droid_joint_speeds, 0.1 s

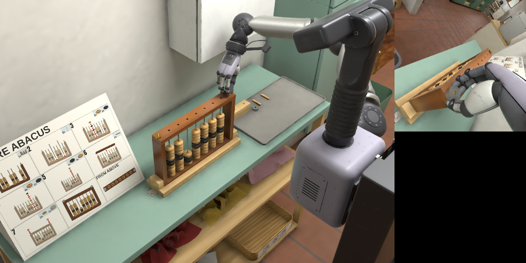R joints 119 47 63 83 -35 -77 -76, 491 -128 224, -1 -1 -100, -21 98 0, 17, tips 12 24 104, 20 55 105, 5 53 105, -9 34 53. Torso joints 721. Base. Camera -277 762 1086, 54 -52 -66, -70 -71 0

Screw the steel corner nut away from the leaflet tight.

[0.84, 0.34, -0.74, 0.98, -0.81, 1.30, 2.28, 0.98, 0.000, 0.000, 0.000, 0.000, 0.000, 0.000, 0.000, 0.000, 0.000, 0.000, 0.000, -0.015, 0.000, 0.000, 0.000, 0.00]
